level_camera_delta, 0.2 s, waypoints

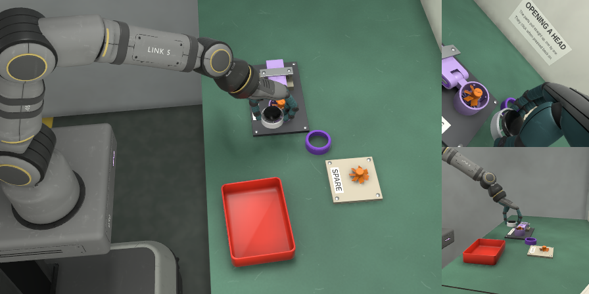R 43 893 738, 2 100 0, 100 -2 6, 38, tips 13 13 105, 18 64 105, 3 64 105. Camera 979, -5 80 59, 100 7 0

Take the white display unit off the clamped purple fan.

R492539476500500500485t502528492i500483496m500490497
